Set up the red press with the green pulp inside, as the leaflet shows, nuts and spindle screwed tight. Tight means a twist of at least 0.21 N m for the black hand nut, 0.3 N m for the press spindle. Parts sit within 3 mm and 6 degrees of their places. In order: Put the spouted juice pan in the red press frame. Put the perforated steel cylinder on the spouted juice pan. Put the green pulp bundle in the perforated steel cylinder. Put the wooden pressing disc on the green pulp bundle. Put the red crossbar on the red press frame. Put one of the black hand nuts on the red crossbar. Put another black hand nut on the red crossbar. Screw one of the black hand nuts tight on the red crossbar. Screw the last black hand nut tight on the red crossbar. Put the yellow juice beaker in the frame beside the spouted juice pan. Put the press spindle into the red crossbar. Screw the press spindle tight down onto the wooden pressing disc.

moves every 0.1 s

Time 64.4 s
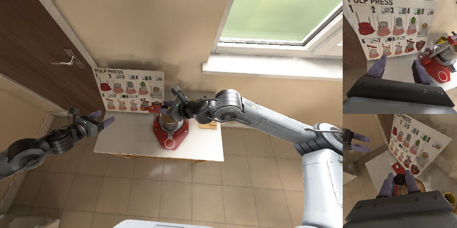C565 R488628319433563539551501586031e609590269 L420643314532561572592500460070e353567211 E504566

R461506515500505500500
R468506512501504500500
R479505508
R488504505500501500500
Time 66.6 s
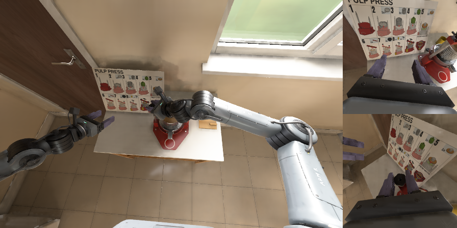C565 R475635324435563543555500583031e594595276 L420643314532561572592500460070e353567211 E504566

hold
hold
hold
hold
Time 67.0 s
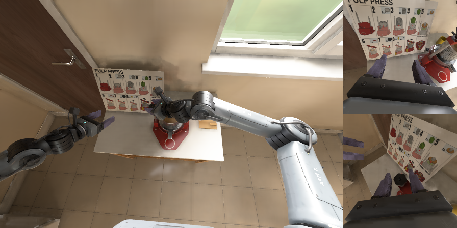C565 R475635324435563543555500583046e594595276 L420643314532561572592500460070e353567211 E504566

R500496500e500494502
R500488500
R502482500499501498500
R506479498497503495500
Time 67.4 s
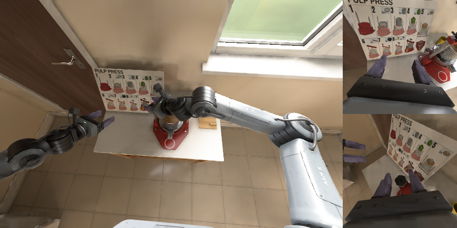C565 R475631324436564543556500583046e593591278 L420643314532561572592500460070e353567211 E504566

R513483496494506492500
R521491495492508490500
R527498496491508488500
R529502496490508488500e493473507
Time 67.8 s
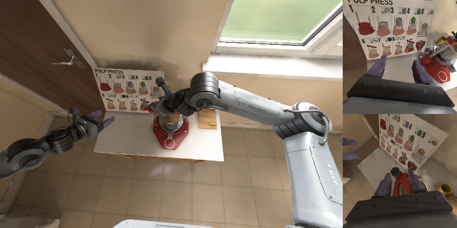C565 R486626321453578541566500576046e591581281 L420643314532561572592500460070e353566211 E504566

R528505497489509488500e493469507
R528506498488509488500e492469506
R527506498488509488500e491471505
R527507498488509489500e491473503
